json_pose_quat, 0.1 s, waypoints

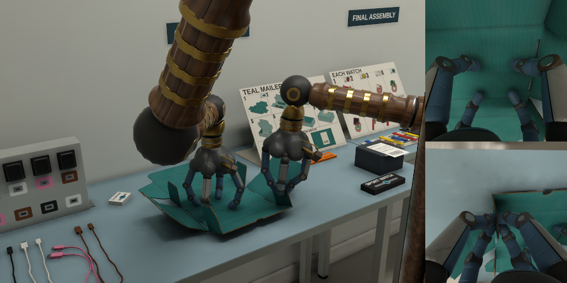R 524 -114 72, 9 7 -99, 70 71 11, 4, tips 0 -12 178, 12 0 179, 2 12 178, -10 0 178. L 634 45 22, 0 0 -100, -71 70 0, 83, tips 0 50 179, 49 -3 179, -2 -53 179, -50 1 179. Base. Camera -293 558 590, 82 -46 -34, -50 -87 -4
{"right": {"position": [0.524, -0.114, 0.072], "rotation": [0.030, 0.378, 0.924, 0.049], "gripper": 0.004, "thumb": [0.000, -0.012, 0.178], "index": [0.012, 0.000, 0.179], "middle": [0.002, 0.012, 0.178], "ring": [-0.010, 0.000, 0.178]}, "left": {"position": [0.634, 0.045, 0.022], "rotation": [0.002, -0.385, 0.923, -0.001], "gripper": 0.083, "thumb": [0.000, 0.050, 0.179], "index": [0.049, -0.003, 0.179], "middle": [-0.002, -0.053, 0.179], "ring": [-0.050, 0.001, 0.179]}, "base": [0.000, 0.000, 0.000]}

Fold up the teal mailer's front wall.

{"right": {"position": [0.538, -0.113, 0.074], "rotation": [-0.041, 0.379, 0.924, 0.030], "gripper": 0.000, "thumb": [0.000, 0.001, 0.170], "index": [-0.008, -0.002, 0.167], "middle": [-0.002, -0.007, 0.166], "ring": [0.009, 0.001, 0.166]}, "left": {"position": [0.632, 0.046, 0.014], "rotation": [0.004, -0.386, 0.922, 0.008], "index": [0.054, -0.002, 0.181], "middle": [0.002, -0.053, 0.180], "ring": [-0.051, 0.001, 0.179]}, "base": [0.000, 0.000, 0.001]}
